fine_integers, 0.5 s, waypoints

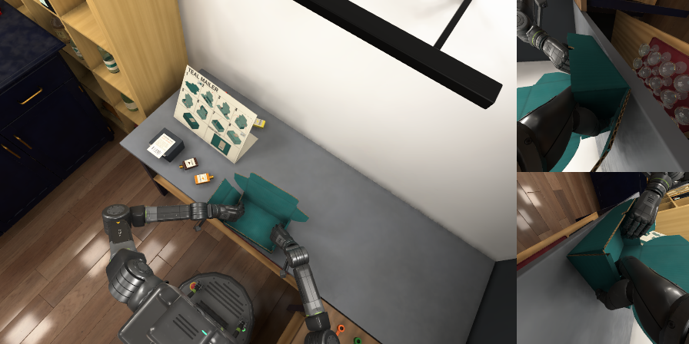R 500 -46 30, 53 -3 -85, -11 99 -10, 5, tips 16 40 122, 21 61 124, 5 60 125, -13 59 122, -27 58 109. L 474 191 24, 74 8 -66, -10 99 0, 0, tips 15 -38 124, 21 -52 125, 4 -52 124, -12 -51 121, -28 -50 109. Base. Camera 147 -43 1374, 36 18 -91, 61 -79 8
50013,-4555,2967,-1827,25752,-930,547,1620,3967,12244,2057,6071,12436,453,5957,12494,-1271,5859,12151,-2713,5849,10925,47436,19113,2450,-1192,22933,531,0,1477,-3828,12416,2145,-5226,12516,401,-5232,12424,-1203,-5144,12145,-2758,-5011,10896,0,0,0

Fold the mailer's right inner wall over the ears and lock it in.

50870,-4880,2763,-1537,24324,-174,17,1702,4357,12152,2035,5771,12435,468,5475,12330,-1245,5697,12147,-2713,5764,10925,48101,19866,2148,-1287,22846,582,0,1341,-4781,12094,2073,-4529,12276,407,-5129,12384,-1197,-5113,12136,-2763,-4953,10868,21,-7,-2
